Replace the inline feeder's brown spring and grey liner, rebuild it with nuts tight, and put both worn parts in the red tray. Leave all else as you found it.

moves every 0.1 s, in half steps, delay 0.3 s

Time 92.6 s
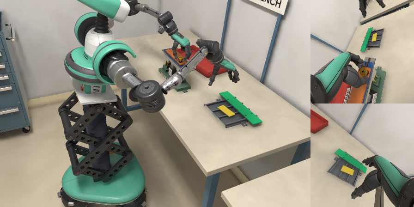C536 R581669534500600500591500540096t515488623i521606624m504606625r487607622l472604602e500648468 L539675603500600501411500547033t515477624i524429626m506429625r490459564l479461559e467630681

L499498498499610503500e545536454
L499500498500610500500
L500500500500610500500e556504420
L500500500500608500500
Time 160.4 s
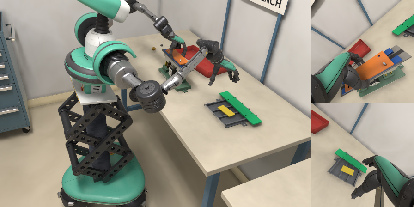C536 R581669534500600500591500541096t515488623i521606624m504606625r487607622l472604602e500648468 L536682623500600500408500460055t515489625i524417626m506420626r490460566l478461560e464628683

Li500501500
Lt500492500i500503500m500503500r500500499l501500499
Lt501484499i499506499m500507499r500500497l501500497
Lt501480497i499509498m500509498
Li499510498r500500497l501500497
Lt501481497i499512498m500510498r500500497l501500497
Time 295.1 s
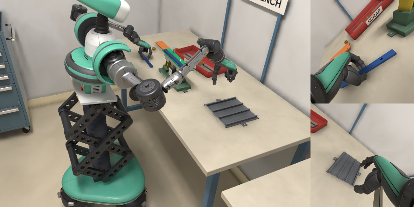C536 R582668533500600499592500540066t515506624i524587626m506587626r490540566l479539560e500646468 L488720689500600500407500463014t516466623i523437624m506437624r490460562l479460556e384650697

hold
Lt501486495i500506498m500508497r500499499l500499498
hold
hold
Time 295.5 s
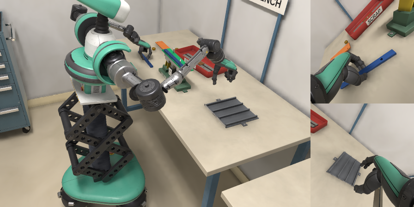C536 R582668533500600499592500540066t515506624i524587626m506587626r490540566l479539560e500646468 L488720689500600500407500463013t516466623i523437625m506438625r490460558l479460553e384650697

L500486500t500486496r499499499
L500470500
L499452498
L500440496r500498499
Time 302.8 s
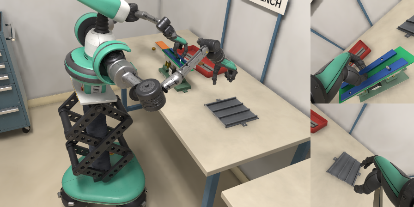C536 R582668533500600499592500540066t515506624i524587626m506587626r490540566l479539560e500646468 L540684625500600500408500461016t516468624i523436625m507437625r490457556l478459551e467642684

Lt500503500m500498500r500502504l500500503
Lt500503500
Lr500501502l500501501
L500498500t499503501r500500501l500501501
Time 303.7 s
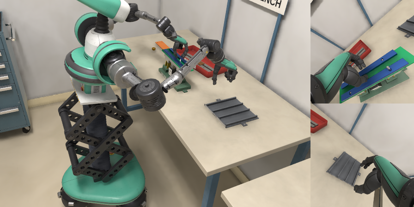C536 R582668533500600499592500540066t515506624i524587626m506587626r490540566l479539560e500646468 L540683625500600500408500461024t516472624i524433625m507433625r490459560l478460554e467642684

L494450541m500499500r500501503
L488458572r500502503l500500503
L483470598r500501503e435498549
L482482607l500500502e427502550
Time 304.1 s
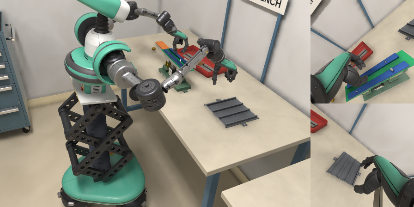C536 R582668533500600499592500540066t515506624i524587626m506587626r490540566l479539560e500646468 L540675627500600500408500461027t515474624i524433625m507433625r490459561l479460555e466639685

L481492609r500500502e427506544
L482498609r500500502
L482504609m499500500l500501501
L482510607r500499501
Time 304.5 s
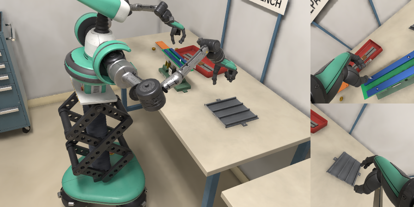C536 R582668533500600499592500540066t515506624i524587626m506587626r490540566l479539560e500646468 L536670646500600500408500461027t515475624i524433625m507432625r490460564l478460558e454639693

L482514607
L482516607l501500501
L484520606e439508514
L484524606500498500500
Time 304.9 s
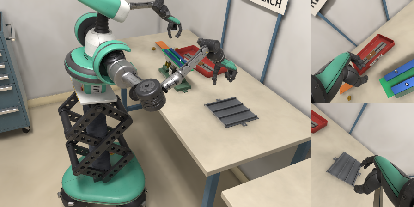C536 R582668533500600499592500540066t515506624i524587626m506587626r490540566l479539560e500646468 L532671669500600500408500461027t515475624i523433625m506432625r490460566l478461559e440642701

L483526604
L482532602
L484534602
L484538602
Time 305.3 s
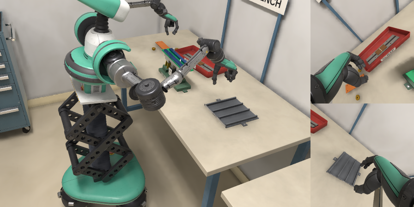C536 R582668533500600499592500540066t515506624i524587626m506587626r490540566l479539560e500645468 L529675691500600500408500461027t515475624i523433625m506432625r490460566l479461560e427645704

L483546598502498499500
L484550595
L486558590
L486566584
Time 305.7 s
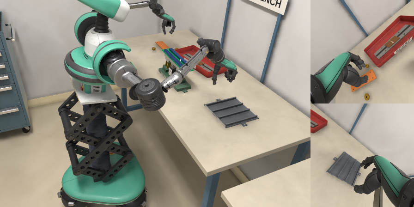C536 R582668533500600499592500540066t515506624i524587626m506587626r490540566l479539560e500646468 L525683712500600500408500460027t515475624i524433625m506432625r490460566l479461560e420648704

L488576571
L492582554
L495574534e504510500
L497558516
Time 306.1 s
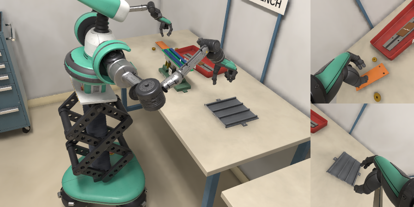C536 R582668533500600499592500540066t515506624i524587626m506587626r490540566l479539560e500646468 L522696730500600500408500460027t515475624i524433625m506432625r490460566l479461560e417651705

L500534504
L499518498
L499508498
hold
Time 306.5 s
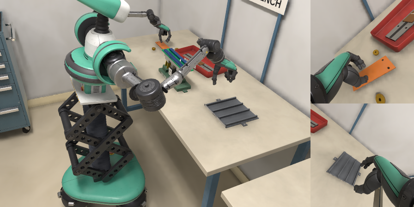C536 R582668533500600499592500540066t515506624i524587626m506587626r490540566l479539560e500646468 L521710737500600501408500460027t515475624i524433625m506432625r490460566l479461560e418654705

hold
L500500500
hold
hold
L500502500t500501500i500498500m500499500
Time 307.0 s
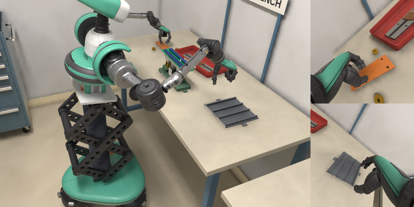C536 R582668533500600499592500540066t515506624i524587626m506587626r490540566l479539560e500646468 L521712736500600501408500460027t515475624i523433625m506432625r490460566l479461560e418654705

L500506500497498499500t500507500i500493500m500493500
L500508500t500512500i500488500m500488500
L501508502t500516500i500484500m500484500
L500508500t500513500i500487500m500487500
L500508500
L500510500
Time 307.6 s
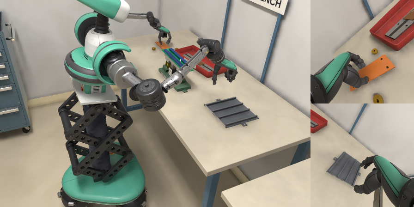C536 R582668533500600499592500540066t515506624i524587626m506587626r490540566l479539560e500646468 L521713736500600500409500459040t515480625i524426625m506426625r490460566l479461560e418655704

L500514500
L500520500
L500522500
L500518500
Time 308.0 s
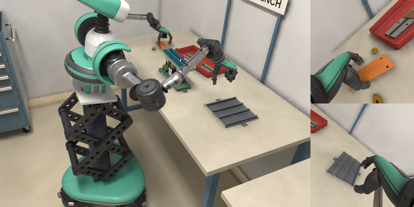C536 R582668533500600499592500540066t515506624i524587626m506587626r490540566l479539560e500646468 L521715737500600500409500459065t515493625i524413625m506413625r490460566l479461560e418655704

L500512500
hold
hold
hold
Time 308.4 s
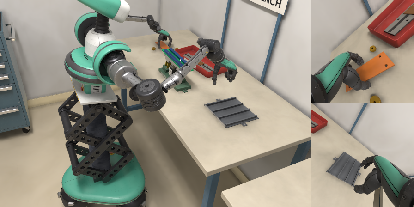C536 R582668533500600499592500540066t515506624i524587626m506587626r490540566l479539560e500646468 L521719737500600500409500459066t515493625i524413625m506413625r490460566l479461560e419656704

Lt500495500i500505500m500505500
hold
Li500505500m500505500
Lt500496500i500505500m500505500
Lt500496500i500505500m500505500
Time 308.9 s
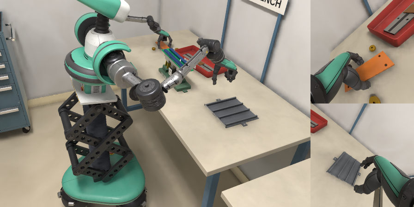C536 R582668533500600499592500540066t515506624i524587626m506587626r490540566l479539560e500646468 L521720737500600500409500459064t515493625i524414625m506414625r490460566l479461560e419657704

Lt500501500i500505500m500505500
Lt500496500i500501500m500501500r500500499
Lt501487499i500503500m500503499r500500497l500500498
Lt501479497i499506499m500506498
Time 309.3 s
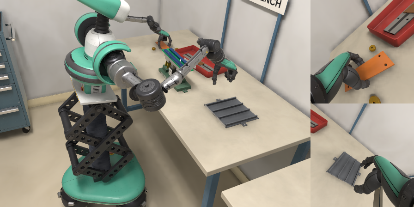C536 R582668533500600499592500540066t515506624i524587626m506587626r490540566l479539560e500646468 L521720737500600500409500459054t515489625i524420625m506420625r490460566l479461560e419656704

Li499508499m500508498r500500497l500500497
Lt501481497i499511499m500511498r500500497
Li499512499r500500497l501500498
Lr500500497l501499498
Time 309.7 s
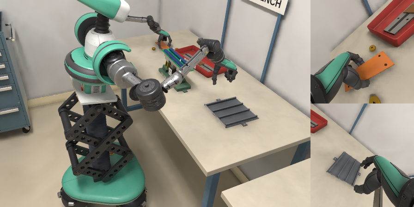C536 R582668533500600499592500540066t515506624i524587626m506587626r490540566l479539560e500646468 L521720737500600500409500459052t515487625i524420625m506420625r490460564l479461558e419656704

Lt501481497r500500497l501499498
hold
L499492498t501480497r500499497l500500498
L499478498
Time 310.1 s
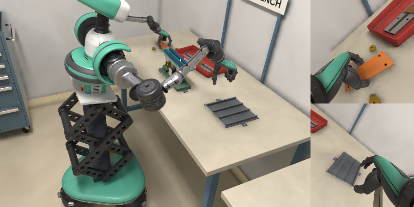C536 R582668533500600499592500540066t515506624i524587626m506587626r490540566l479539560e500646468 L521720737500600500409500459051t515487624i523421626m506421625r490460560l479460555e419657704

L501460497l500500498
L500446496
L502432482r499499499l500499499
L503416463
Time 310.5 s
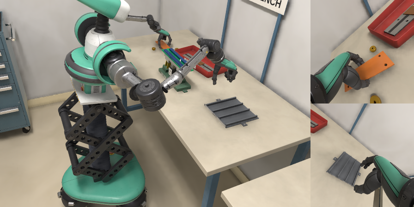C536 R582668533500600499592500540066t515506624i524587626m506587626r490540566l479539560e500646468 L521717737500600500409500459051t515487624i523421626m506421625r491459557l479460553e418656704

L506410442
L507416427
L509424416e504478500
L512432410
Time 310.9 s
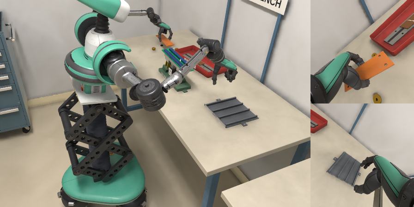C536 R582668533500600499592500540066t515506624i524587626m506587626r490540566l479539560e500646468 L522702731501600500409500459051t515487624i523421626m506421625r490458556l479459552e417653705

L512438406
L513446402
L512448400
L511452398
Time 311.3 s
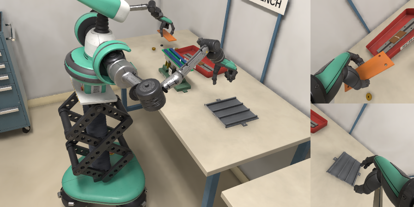C536 R582668533500600499592500540066t515506624i524587626m506587626r490540566l479539560e500646468 L524687714501600500409501459051t515487624i523421626m506421625r490458556l478459552e417649705

L513456397e541478496
L514460395
L514462393
L512466393
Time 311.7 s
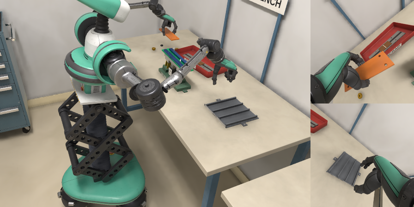C536 R582668533500600499592500540066t515506624i524587626m506587626r490540566l479539560e500646468 L527677693501600500409501459051t515487624i523421626m506421625r490458556l478459552e422647704

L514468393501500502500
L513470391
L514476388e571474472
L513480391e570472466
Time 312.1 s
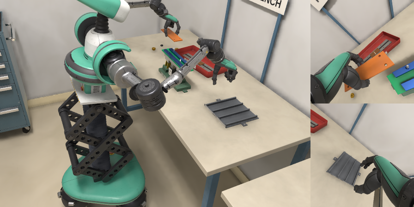C536 R582668533500600499592500540066t515506624i524587626m506587626r490540566l479539560e500646468 L530670671501600500409500459051t515487624i523421626m506421625r490458556l478459552e433643702

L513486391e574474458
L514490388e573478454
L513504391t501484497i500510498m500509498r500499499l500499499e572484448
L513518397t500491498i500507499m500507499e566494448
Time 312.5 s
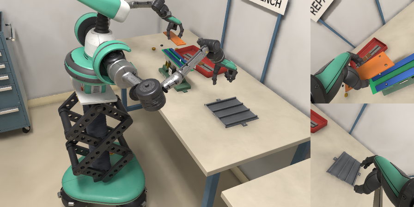C536 R582668533500600499592500540066t515506624i524587626m506587626r490540566l479539560e500646468 L533665648500600500409500459051t515487624i523421626m506421625r490458556l478459552e448638697

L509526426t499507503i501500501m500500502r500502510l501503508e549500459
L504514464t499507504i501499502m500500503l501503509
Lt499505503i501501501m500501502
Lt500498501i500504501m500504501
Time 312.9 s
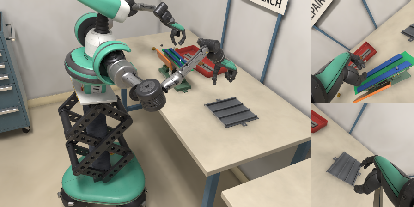C536 R582668533500600499592500540066t515506624i524587626m506587626r490540566l479539560e500646468 L536667626500600500409500459012t516463621i523436624m506435623r490457556l478458551e463635686

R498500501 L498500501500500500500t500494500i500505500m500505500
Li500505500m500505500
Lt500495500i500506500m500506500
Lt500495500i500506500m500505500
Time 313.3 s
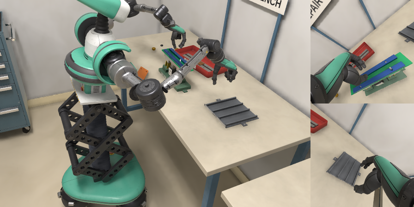C536 R582668533500600499592500540066t515506624i524587626m506587626r490540566l479539560e500646468 L536668624500600500409500459018t515469625i524437626m506436626r490460566l479461560e466634684

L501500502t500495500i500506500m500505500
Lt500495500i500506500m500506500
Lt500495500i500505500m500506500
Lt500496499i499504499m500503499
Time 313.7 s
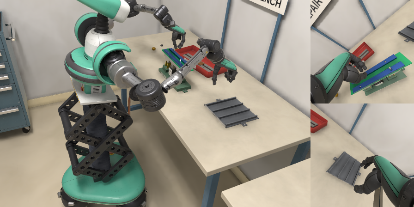C536 R582668533500600499592500540066t515506624i524587626m506587626r490540566l479539560e500646468 L536668624500600500409500459004t515463625i524444626m506443626r490460566l479461560e466634684

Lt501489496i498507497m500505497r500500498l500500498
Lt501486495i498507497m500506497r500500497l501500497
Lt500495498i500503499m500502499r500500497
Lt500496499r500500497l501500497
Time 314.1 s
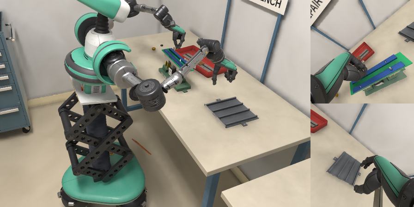C536 R582668533500600499592500540066t515506624i524587626m506587626r490540566l479539560e500646468 L536668624500600500409500459000t515458625i524449626m506448625r490460566l479461560e466635684

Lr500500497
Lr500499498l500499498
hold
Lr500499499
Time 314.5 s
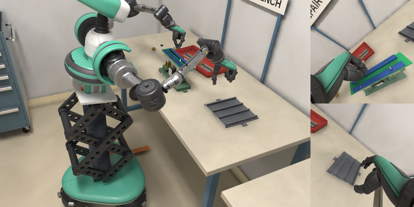C536 R582668533500600499592500540066t515506624i524587626m506587626r490540566l479539560e500646468 L536668624500600500409500459000t515457624i524449626m506449625r490460562l479461556e466635684

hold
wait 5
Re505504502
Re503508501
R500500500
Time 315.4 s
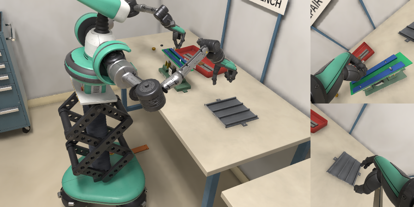C536 R582668533500600499592500540066t515506624i524587626m506587626r490540566l479539560e500646468 L536668624500600500409500459000t515457624i524449626m506449625r490459560l479460555e466635684

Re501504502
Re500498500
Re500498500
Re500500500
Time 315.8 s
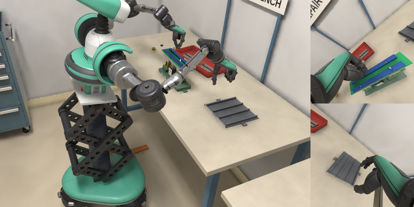C536 R582668533500600499592500540066t515506624i524587626m506587626r490540566l479539560e501647468 L536668624500600500409500459000t515457624i524449626m506449625r490459560l479460555e466635684

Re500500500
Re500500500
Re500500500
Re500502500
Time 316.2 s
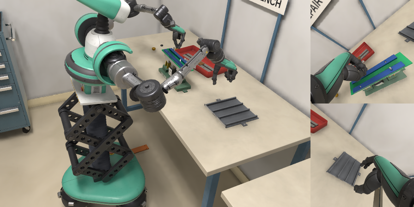C536 R582668533500600499592500540066t515506624i524587626m506587626r490540566l479539560e501647468 L536668624500600500409500459000t515457624i524449626m506449625r490459560l479460555e466635684

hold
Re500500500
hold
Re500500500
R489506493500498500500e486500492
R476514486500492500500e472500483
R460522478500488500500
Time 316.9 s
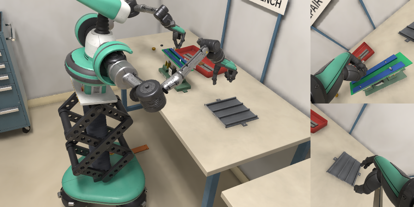C536 R582668533500600499592500540066t515506624i524587626m506587626r490540566l479539560e501647468 L536668624500600500409500459000t515457624i524449626m506449625r490459560l479460555e466635684

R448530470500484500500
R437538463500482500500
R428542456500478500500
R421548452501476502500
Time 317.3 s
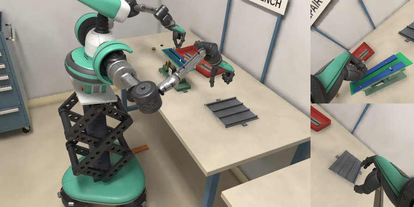C536 R577671531500600499590500544066t515506624i524587626m506587626r490540566l479539560e496647465 L536668624500600500409500459000t515457624i524449626m506449625r490459560l479460555e466635684

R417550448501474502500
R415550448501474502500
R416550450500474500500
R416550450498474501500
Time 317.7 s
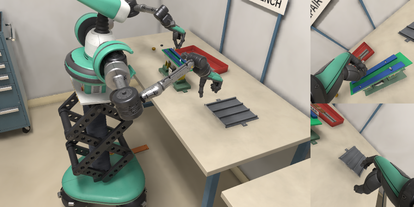C536 R563679522501600500582500557066t515506624i524587626m506587626r490540566l479539560e477650459 L536668624500600500409500459000t515457624i524449626m506449625r490459560l479460555e466635684

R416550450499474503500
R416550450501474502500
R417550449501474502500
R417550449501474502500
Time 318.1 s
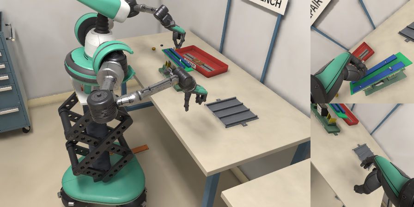C536 R545690511501600500570500571066t515506624i524587626m506587626r490540566l479539560e455652457 L536668624500600500409500459000t515457624i524449626m506449625r490459560l479460555e466635684

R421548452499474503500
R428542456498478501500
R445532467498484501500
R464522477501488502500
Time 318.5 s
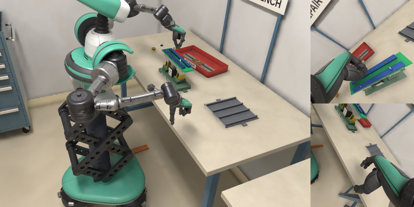C536 R528700501501600500556499583066t515506624i524587626m506587626r490540566l479539560e435655462 L536668624500600500409500459000t515457624i524449626m506449625r490459560l479460555e466635684

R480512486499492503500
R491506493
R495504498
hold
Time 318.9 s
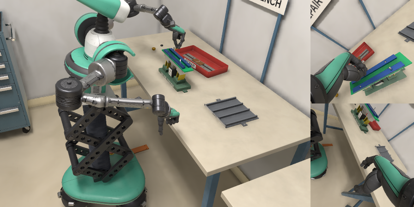C536 R516707494500600500545500589066t515506624i524587626m506587626r490540566l479539560e427642466 L536668624500600500409500459000t515457624i524449626m506449625r490459560l479460555e466635684

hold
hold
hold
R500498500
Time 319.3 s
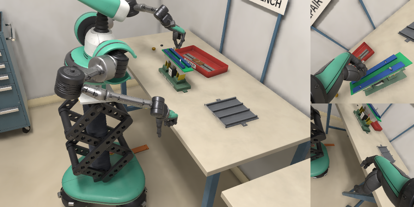C536 R515708493500600500544500590066t515506624i524587626m506587626r490540566l479539560e428633466 L536668624500600500409500459000t515457624i524449626m506449625r490459560l479460555e466634684

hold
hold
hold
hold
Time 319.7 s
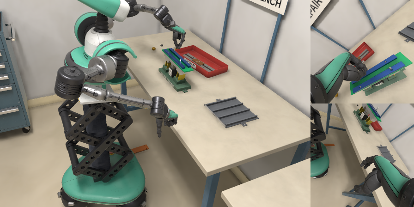C536 R515708493500600500544500590066t515506624i524587626m506587626r490540566l479539560e429633466 L536668624500600500409500459000t515457624i524449626m506449625r490459560l479460555e466634684

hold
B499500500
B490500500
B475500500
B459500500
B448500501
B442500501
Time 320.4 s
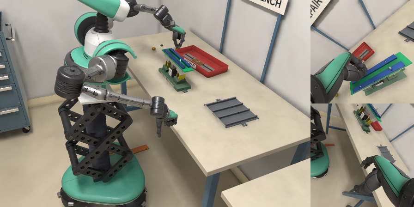C536 R514708493500600500544500590066t515506624i524587626m506587626r490540566l479539560e427633466 L536668624499600500409499459000t515457624i524449626m506449625r490459560l479460555e465634683

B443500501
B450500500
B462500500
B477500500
